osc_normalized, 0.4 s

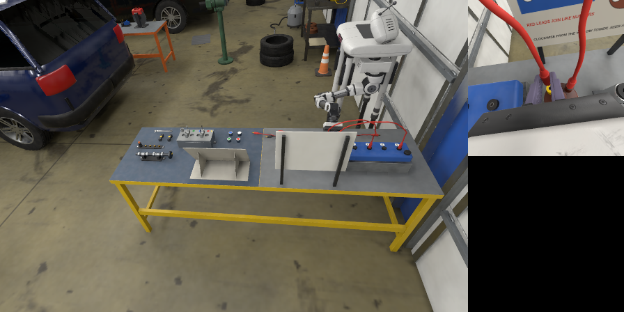R 766 -324 220, 80 -1 -60, 4 -100 7, 16. Base. Camera 2075 -694 1356, -70 -16 -69, -13 99 -10

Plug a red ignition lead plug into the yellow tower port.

[-0.025, -0.048, -0.032, 0.080, -0.053, -0.066, 0.99, 0.000, 0.000, 0.000]
